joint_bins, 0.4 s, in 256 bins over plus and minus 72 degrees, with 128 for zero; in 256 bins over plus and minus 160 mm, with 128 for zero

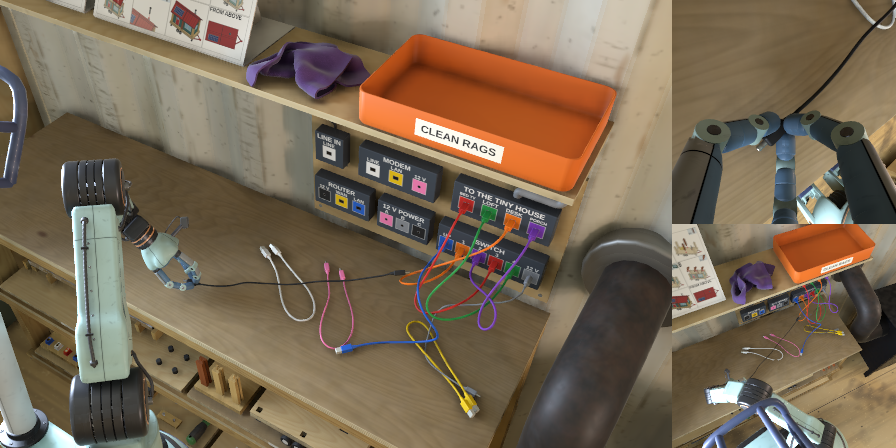R joints -44 39 101 135 -61 31, 404 218 44, 21 -55 -81, -74 -63 24, 7, tips 0 -13 145, 8 4 144, -10 8 146. Torso joints 283. Base. Camera -349 -647 1298, 61 37 -70, 52 -86 0

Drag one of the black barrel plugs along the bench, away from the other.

128 128 128 128 128 128 0 128 126 128 126 126 127 128 130 129 128 127 161 128
